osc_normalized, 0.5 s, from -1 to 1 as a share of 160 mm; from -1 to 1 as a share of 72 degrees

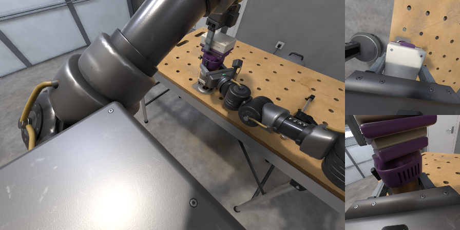R 597 326 127, 47 88 -4, 88 -47 -1, 67. L 593 331 221, 0 10 -100, 100 -1 0, 72. Camera 104 54 493, 41 42 -81, 72 -70 0

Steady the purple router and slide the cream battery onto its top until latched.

[-0.006, 0.005, 0.000, 0.000, 0.000, -0.003, -1.00, -0.002, 0.006, -0.015, 0.001, -0.003, 0.000, -1.00]
